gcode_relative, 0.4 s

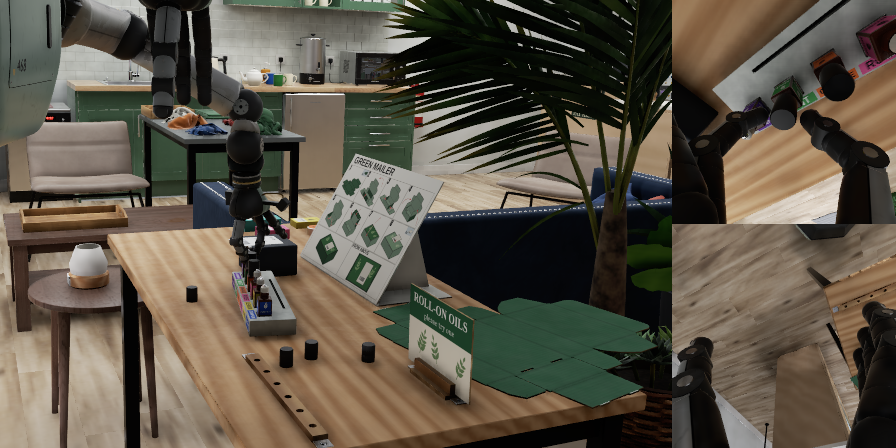R 365 -302 499, 0 0 -100, 0 100 0, 126, tips 0 -75 145, 23 74 147, 0 74 147, -23 74 147. L 403 566 103, 6 10 -99, -50 -86 -11, 28, tips 0 24 145, 23 -101 131, 0 -22 146, -23 -102 129. Base. Camera 487 -1164 566, 5 97 -22, 100 -5 3

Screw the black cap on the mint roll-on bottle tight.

T2 G91 G1 X-0.1 Y0.9 Z-0.1 A0.4 B0.0 C-4.0 S16.1
T2 M100 (thumb) 0.0 -3.4 0.0
T2 M100 (middle) 0.0 2.4 0.0
